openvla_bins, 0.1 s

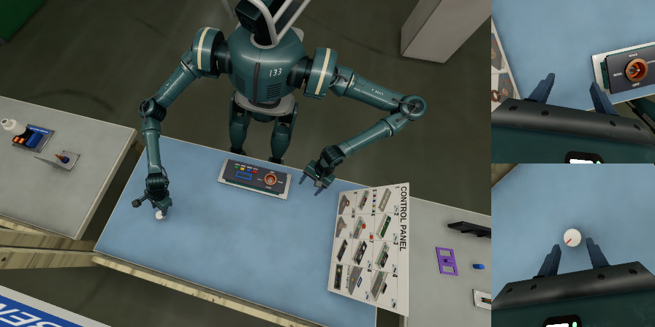R -375 201 999, -22 64 74, -80 -55 25, 49. L 271 101 976, -20 62 76, -76 -59 28, 68. Base. Camera 1873, -2 -39 -92

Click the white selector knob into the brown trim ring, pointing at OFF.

127 132 133 128 128 128 106 128 128 128 128 128 128 157 128 128 128
